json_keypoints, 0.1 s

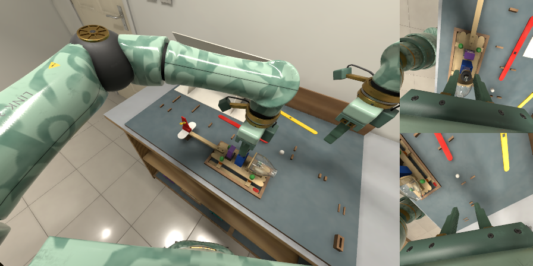R 426 -333 188, 0 -1 -100, 65 -76 0, 37. L 396 -106 142, 1 0 -100, 85 -53 1, 33. Base. Camera 142 6 514, 62 6 -78, 9 -100 0
{"right": {"points": [426.1, -332.7, 308.5, 407.3, -311.9, 188.4, 444.1, -355.0, 188.6]}, "left": {"points": [395.3, -106.3, 261.6, 419.0, -120.1, 141.8, 373.6, -92.0, 141.5]}, "base": [0.0, 0.0, 0.000]}

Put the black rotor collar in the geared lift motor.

{"right": {"points": [435.3, -337.3, 301.9, 420.7, -315.2, 181.9, 448.6, -360.8, 182.0]}, "left": {"points": [395.0, -106.2, 261.7, 418.8, -120.0, 141.9, 373.4, -91.9, 141.6]}}
